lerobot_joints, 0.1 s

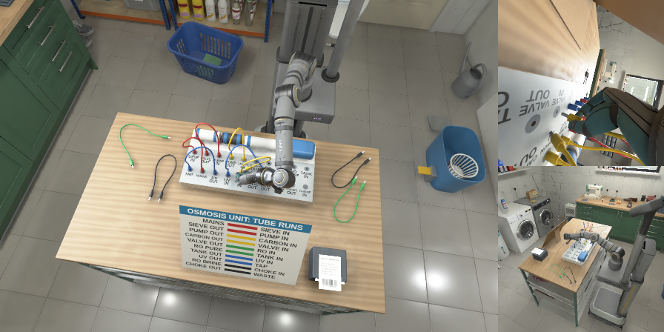R joints 16 67 31 47 -83 99 54, 548 -189 87, -66 -38 -65, 50 -87 0, 2, tips 15 31 105, 13 52 105, 6 38 53. Torso joints 565. Base. Camera 1069 -107 1191, -45 -5 -89, -14 99 2
{"j1.pos": 16.1, "j2.pos": 66.6, "j3.pos": 31.4, "j4.pos": 46.8, "j5.pos": -83.2, "j6.pos": 99.0, "j7.pos": 54.1, "grip.pos": 2, "thumb_x.pos": 15.0, "thumb_y.pos": 30.6, "thumb_z.pos": 104.8, "index_x.pos": 13.2, "index_y.pos": 51.9, "index_z.pos": 105.5, "middle_x.pos": 5.5, "middle_y.pos": 38.1, "middle_z.pos": 52.8, "t1.pos": 565.2, "forward.pos": 0.0, "left.pos": 0.0, "turn_left.pos": 0.0}

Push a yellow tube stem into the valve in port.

{"j1.pos": 15.4, "j2.pos": 67.2, "j3.pos": 31.3, "j4.pos": 45.9, "j5.pos": -83.1, "j6.pos": 99.2, "j7.pos": 54.1, "grip.pos": 0, "thumb_x.pos": 14.8, "thumb_y.pos": 41.3, "thumb_z.pos": 101.4, "index_x.pos": 14.8, "index_y.pos": 41.4, "index_z.pos": 102.3, "middle_x.pos": 5.5, "middle_y.pos": 38.2, "middle_z.pos": 52.8, "t1.pos": 565.2, "forward.pos": 0.0, "left.pos": 0.2, "turn_left.pos": 0.0}
